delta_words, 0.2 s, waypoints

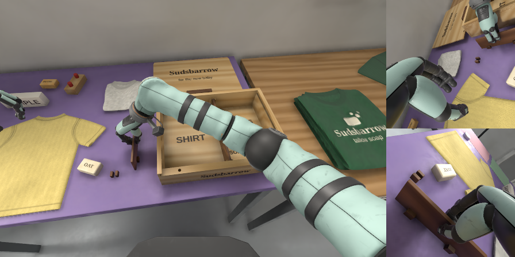R -186 473 295, 0 100 0, -99 0 -14, 1, tips 13 30 104, 19 43 104, 3 44 105. L -417 313 250, 0 100 0, -57 0 -82, 31, tips 13 -17 104, 17 -61 105, 4 -61 106. Base. Head 0 45. Camera 516, 0 81 59, 100 0 0

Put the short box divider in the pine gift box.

R up 12 near 1 tipaway 0 close 1t502518493i498490495m501491495 L right 0 close 1t500500500i500500500m500501500 E500500
